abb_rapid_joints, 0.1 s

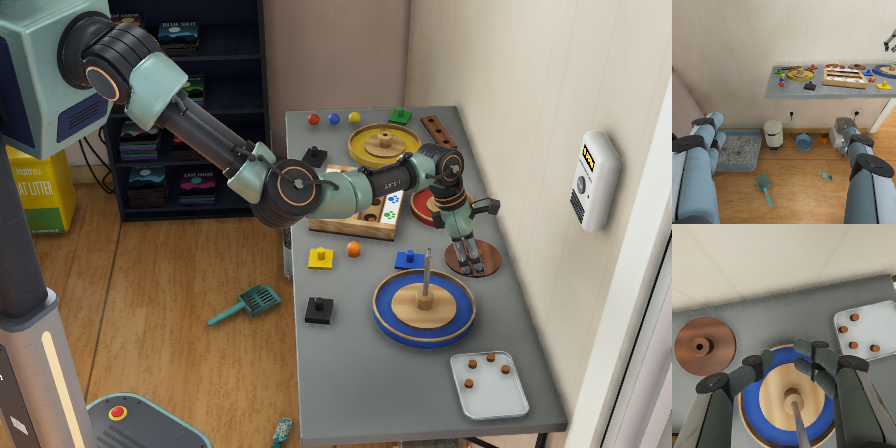R joints 12 50 62 31 -70 133, 458 -700 130, 13 -35 -93, -87 -48 6, 21, tips 0 -19 145, 12 18 147, -12 19 147. L joints -8 44 85 119 -52 -4, 516 334 198, 61 -72 -34, -78 -62 -8, 126, tips 0 75 145, 12 -74 147, -12 -74 147. Torso joints 883. Base. Camera -709 -1155 1213, 65 43 -63, 56 -83 0
T_ROB_R: MoveAbsJ [12.4,50.3,62.4,31.5,-70.4,133.4], vmax, fine, tool0;
T_ROB_R: g_MoveTo 20.7;
T_ROB_R: Set_thumb [0.0,-19.1,145.2];
T_ROB_R: Set_index [11.5,18.5,146.9];
T_ROB_R: Set_middle [-11.5,18.9,146.9];
T_ROB_L: MoveAbsJ [-7.7,44.3,84.6,118.8,-52.1,-4.3], vmax, fine, tool0;
T_ROB_L: g_MoveTo 126.1;
T_ROB_L: Set_thumb [0.0,75.1,145.4];
T_ROB_L: Set_index [11.5,-74.1,146.5];
T_ROB_L: Set_middle [-11.5,-74.1,146.5];
Set_torso [883.2];
Set_base [0.0,0.0,0.0];

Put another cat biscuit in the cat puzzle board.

T_ROB_R: MoveAbsJ [8.8,52.7,58.7,31.9,-68.1,138.2], vmax, fine, tool0;
T_ROB_R: Set_thumb [0.0,-18.3,145.5];
T_ROB_R: Set_index [11.5,18.6,146.8];
T_ROB_R: Set_middle [-11.5,18.6,146.1];
Set_base [-0.1,0.0,0.0];
